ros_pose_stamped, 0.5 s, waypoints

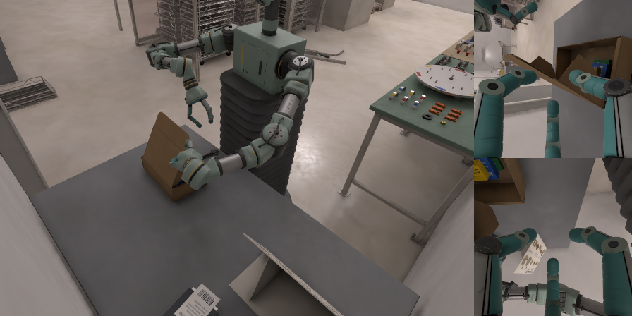R 374 29 248, -3 62 -79, -86 39 34, 50, tips 0 -33 147, 28 17 147, -28 16 146. L 554 150 241, -33 -84 -43, -55 54 -64, 50, tips 0 33 147, 29 -17 147, -29 -17 147. Base. Camera 964 887 976, -50 -55 -67, -77 64 5
right_pose: {position: {x: 0.3740, y: 0.0289, z: 0.2480}, orientation: {x: -0.471, y: 0.819, z: 0.292, w: 0.149}}
right_gripper: {position: 0.0498}
right_thumb: {thumb_x: 0.0000, thumb_y: -0.0331, thumb_z: 0.1466}
right_index: {index_x: 0.0285, index_y: 0.0165, index_z: 0.1466}
right_middle: {middle_x: -0.0284, middle_y: 0.0163, middle_z: 0.1463}
left_pose: {position: {x: 0.5544, y: 0.1504, z: 0.2408}, orientation: {x: 0.173, y: -0.829, z: 0.446, w: 0.291}}
left_gripper: {position: 0.0503}
left_thumb: {thumb_x: 0.0000, thumb_y: 0.0331, thumb_z: 0.1468}
left_index: {index_x: 0.0286, index_y: -0.0167, index_z: 0.1469}
left_middle: {middle_x: -0.0287, middle_y: -0.0168, middle_z: 0.1467}
base: {forward: 0.0000, left: 0.0000, turn_left: 0.000}

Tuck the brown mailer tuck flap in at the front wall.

right_pose: {position: {x: 0.3742, y: 0.0289, z: 0.2479}, orientation: {x: -0.471, y: 0.819, z: 0.292, w: 0.149}}
right_gripper: {position: 0.0502}
right_thumb: {thumb_x: 0.0000, thumb_y: -0.0334, thumb_z: 0.1466}
right_index: {index_x: 0.0285, index_y: 0.0167, index_z: 0.1468}
right_middle: {middle_x: -0.0284, middle_y: 0.0163, middle_z: 0.1466}
left_pose: {position: {x: 0.5555, y: 0.1404, z: 0.2612}, orientation: {x: 0.262, y: -0.762, z: 0.455, w: 0.378}}
left_gripper: {position: 0.0505}
left_thumb: {thumb_x: 0.0000, thumb_y: 0.0325, thumb_z: 0.1471}
left_index: {index_x: 0.0288, index_y: -0.0170, index_z: 0.1470}
left_middle: {middle_x: -0.0286, middle_y: -0.0168, middle_z: 0.1468}
base: {forward: 0.0001, left: 0.0000, turn_left: 0.000}
